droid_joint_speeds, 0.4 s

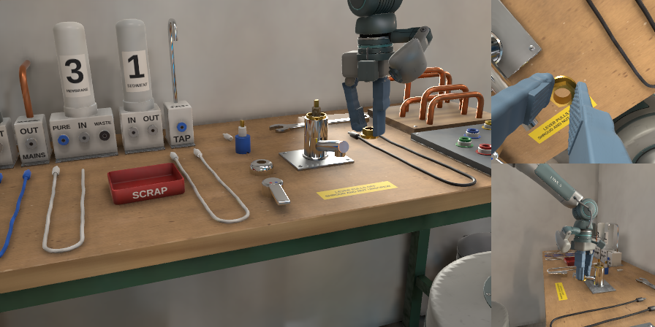R joints -12 8 118 -3 57 -119, 433 72 91, -6 -5 -100, -74 -67 8, 23. Torso joints 68. Camera -399 479 360, 92 -16 -35, -19 -98 -3

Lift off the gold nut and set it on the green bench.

[0.03, 0.17, 0.23, -0.01, -0.41, 0.04, 0.99, 0.000]
